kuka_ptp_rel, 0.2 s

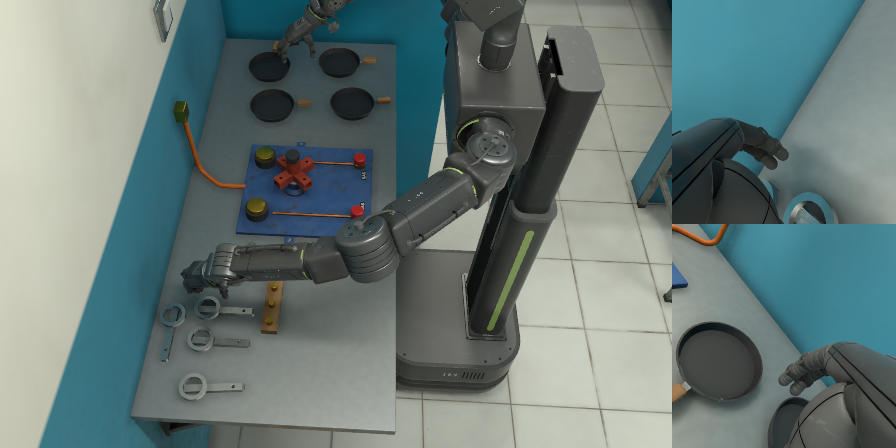R joints 110 82 -125 105 81 -38 12, 502 -394 117, 0 0 -100, 97 26 0, 68, tips 13 -1 105, 20 80 105, 5 80 105, -8 34 55, -18 33 50. L joints 94 48 -124 66 121 -29 -23, 640 338 64, -2 1 -100, -91 42 2, 72, tips 13 4 104, 20 -81 105, 5 -82 105, -8 -33 55, -18 -33 50. Torso joints 718. Base. Camera 321 1041 1279, 3 -59 -81, -100 -5 0

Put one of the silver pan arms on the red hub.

R: PTP_REL {A1 -0.82, A2 0.15, A3 1.11, A4 0.06, A5 -0.03, A6 -0.32, A7 -0.08}
R: GRIP(67.7)
L: PTP_REL {A1 -0.70, A2 -0.06, A3 0.05, A4 -1.23, A5 -4.91, A6 1.29, A7 8.61}
SET_torso({t1 -0.8})
